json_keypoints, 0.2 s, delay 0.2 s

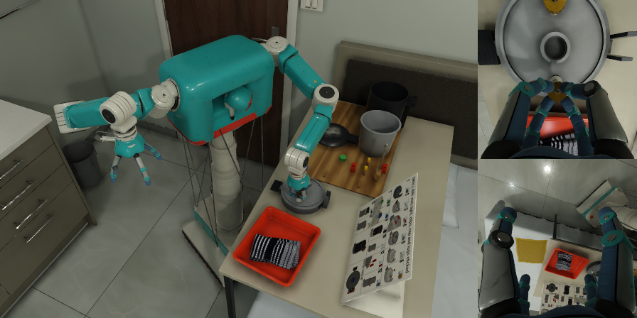R 321 -495 450, 0 0 -100, 0 100 0, 126, tips 0 -73 123, 72 0 123, 0 72 123, -72 0 123. L 472 42 89, -1 16 -99, 29 95 15, 16, tips 0 14 122, 15 0 123, 0 -16 123, -16 0 122. Base. Camera 1149 -697 1239, -59 40 -70, 59 81 -3
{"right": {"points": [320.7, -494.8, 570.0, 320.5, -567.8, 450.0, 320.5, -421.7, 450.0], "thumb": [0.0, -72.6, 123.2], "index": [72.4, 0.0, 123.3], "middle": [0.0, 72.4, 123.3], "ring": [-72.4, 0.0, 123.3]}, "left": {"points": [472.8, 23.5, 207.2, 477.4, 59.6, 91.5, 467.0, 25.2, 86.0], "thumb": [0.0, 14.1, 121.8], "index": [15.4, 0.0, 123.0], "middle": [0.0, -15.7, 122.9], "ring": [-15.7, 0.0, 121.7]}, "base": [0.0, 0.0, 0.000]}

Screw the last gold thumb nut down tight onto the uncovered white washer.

{"right": {"points": [320.5, -494.6, 570.1, 320.4, -567.6, 450.1, 320.3, -421.5, 450.1], "index": [72.3, 0.0, 123.3], "ring": [-72.3, 0.0, 123.3]}, "left": {"points": [472.4, 24.1, 194.9, 474.7, 53.0, 78.0, 468.7, 32.8, 74.8], "thumb": [0.0, 5.5, 117.1], "index": [-0.6, 0.0, 113.9], "middle": [0.0, 1.4, 113.8], "ring": [-1.6, 0.0, 114.7]}}
